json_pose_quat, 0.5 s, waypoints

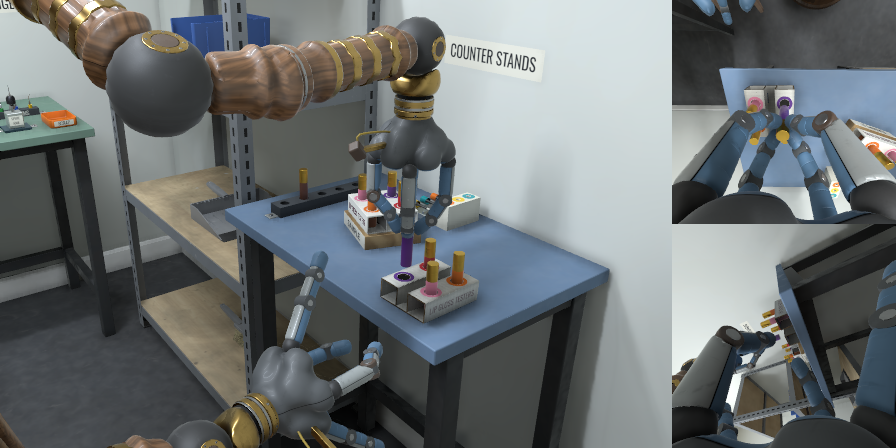R 602 58 819, 65 76 1, -70 61 -37, 40, tips 0 -30 179, 146 0 158, 0 30 179, -146 0 157. L 684 245 937, 0 0 -100, -99 12 0, 13, tips 0 15 178, 17 0 178, 0 -17 178, -15 0 178. Base. Camera 591 -729 1366, -2 91 -40, 100 3 0
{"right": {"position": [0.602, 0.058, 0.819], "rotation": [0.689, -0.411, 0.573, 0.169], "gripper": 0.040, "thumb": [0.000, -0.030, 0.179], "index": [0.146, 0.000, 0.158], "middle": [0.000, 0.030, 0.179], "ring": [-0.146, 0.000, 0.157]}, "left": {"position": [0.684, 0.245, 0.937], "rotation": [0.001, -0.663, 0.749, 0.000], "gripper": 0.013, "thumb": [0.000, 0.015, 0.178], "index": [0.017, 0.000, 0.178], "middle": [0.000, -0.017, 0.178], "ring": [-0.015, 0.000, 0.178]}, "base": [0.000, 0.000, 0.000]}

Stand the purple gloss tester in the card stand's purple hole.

{"right": {"position": [0.602, 0.058, 0.818], "thumb": [0.000, -0.029, 0.179], "index": [0.145, 0.000, 0.158], "middle": [0.000, 0.029, 0.178], "ring": [-0.146, 0.000, 0.158]}, "left": {"position": [0.684, 0.245, 0.926], "rotation": [0.001, -0.663, 0.749, 0.001], "gripper": 0.000, "thumb": [0.000, 0.000, 0.169], "index": [-0.003, 0.001, 0.166], "middle": [0.000, 0.004, 0.166], "ring": [0.006, 0.000, 0.165]}}
